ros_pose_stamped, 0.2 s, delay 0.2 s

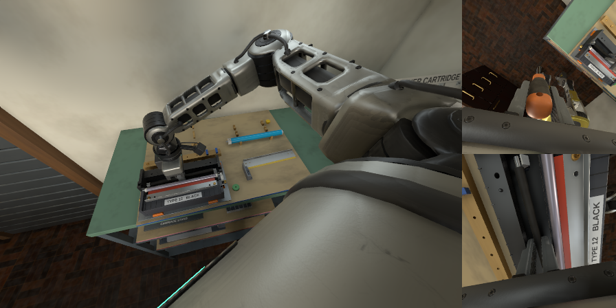R 413 -78 56, 0 0 -100, -93 37 0, 11. L 336 250 370, 0 0 -100, 1 -100 0, 33. Base. Head -38 51. Camera 100 -46 504, 50 -38 -78, -61 -79 0
right_pose: {position: {x: 0.4135, y: -0.0776, z: 0.0559}, orientation: {x: 0.563, y: -0.827, z: 0.001, w: 0.001}}
right_gripper: {position: 0.0108}
left_pose: {position: {x: 0.3364, y: 0.2495, z: 0.3701}, orientation: {x: -1.000, y: -0.003, z: 0.002, w: 0.001}}
left_gripper: {position: 0.0329}
base: {forward: 0.0000, left: 0.0000, turn_left: 0.000}
head: {pan: -0.656, tilt: 0.894}

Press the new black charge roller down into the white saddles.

right_pose: {position: {x: 0.4135, y: -0.0776, z: 0.0568}, orientation: {x: 0.546, y: -0.838, z: 0.001, w: 0.001}}
right_gripper: {position: 0.0000}
left_pose: {position: {x: 0.3364, y: 0.2495, z: 0.3705}, orientation: {x: -1.000, y: -0.002, z: 0.002, w: 0.001}}
left_gripper: {position: 0.0003}
